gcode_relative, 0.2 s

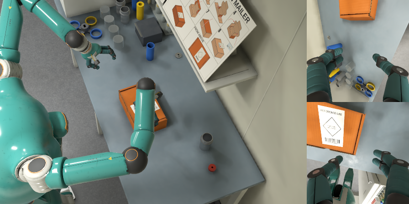R 505 -96 167, 0 -1 -100, 26 -97 1, 73, tips 0 -46 146, 12 45 147, -12 44 147. L 456 238 192, 50 -1 -87, -87 1 -50, 72, tips 0 45 145, 12 -44 146, -12 -44 147. Base. Camera 117 -855 1662, 26 46 -85, 90 -43 4

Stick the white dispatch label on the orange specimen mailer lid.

T1 G91 G1 X-4.1 Y-41.1 Z17.5 A0.1 B0.2 C-0.3 S73.0
T1 M100 (index) 0.0 -1.1 0.3
T2 G91 G1 X0.0 Y0.0 Z0.0 A0.0 B0.0 C0.0 S72.7
